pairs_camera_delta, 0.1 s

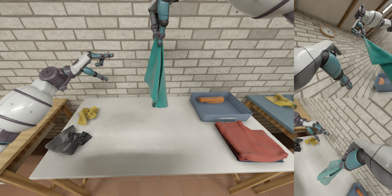R 47 -236 422, 0 79 61, -50 -53 69, 0, tips 24 48 155, 24 69 156, 9 55 81. L -215 -169 575, 81 6 59, -36 84 41, 83, tips 21 14 152, 22 -125 154, 8 -55 93. Base. Head 0 38. Camera 1501, 0 -79 -62

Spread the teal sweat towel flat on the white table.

R: position x=+0 y=+0 z=+0 thumb thumb_x=-2 thumb_y=+12 thumb_z=-4 index index_x=+2 index_y=-11 index_z=-3 middle middle_x=+0 middle_y=+0 middle_z=+0 | L: grip=-1 thumb thumb_x=+0 thumb_y=+0 thumb_z=-1 index index_x=+0 index_y=-4 index_z=-2 middle middle_x=+0 middle_y=+0 middle_z=+0 | base forward=+0 left=+0 turn_left=+0.0
